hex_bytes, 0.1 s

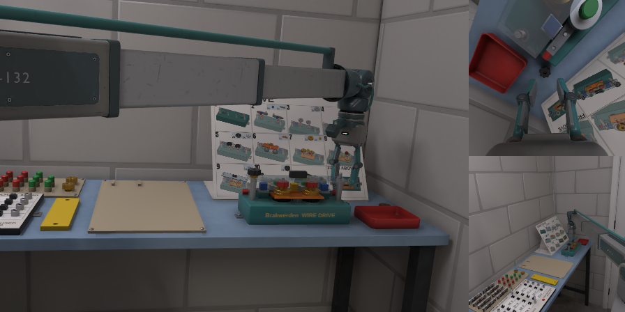R 288 253 1153, -1 100 0, -81 0 59, 37. Base. Camera 331, 1 19 98, 100 -6 0

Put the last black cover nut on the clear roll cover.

7FB7FC8367FF8007F49D7800800800
